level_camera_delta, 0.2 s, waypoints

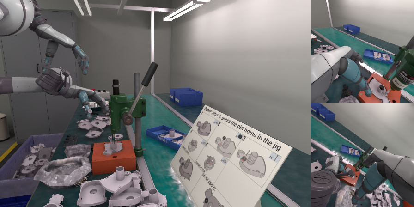R -351 59 801, 0 100 0, 96 0 27, 119, tips 21 -14 152, 30 130 154, 6 130 155. L -273 265 925, 57 79 -24, -39 0 -92, 100, tips 22 3 154, 34 -115 155, 9 -119 154. Base. Camera 1231, 0 23 97, 100 -1 0

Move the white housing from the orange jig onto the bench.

R500500500 L514516486500500500485t500495500i500510500m500511500 B500500500
